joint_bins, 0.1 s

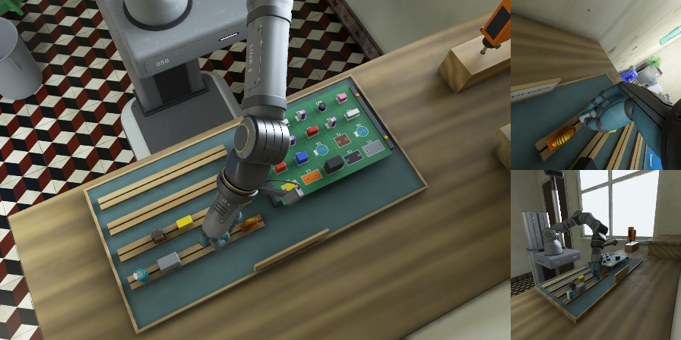R joints -41 63 -65 82 26 47 57, 586 -84 51, 0 0 -100, 35 -94 0, 12, tips 13 27 105, 20 51 106, 5 52 105. Torso joints 539. Base. Camera 778 -122 796, -34 17 -92, 44 90 1

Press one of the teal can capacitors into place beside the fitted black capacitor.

124 117 129 136 125 120 113 0 128 128 128 128 128 128 128 128 128 128 128 128 128
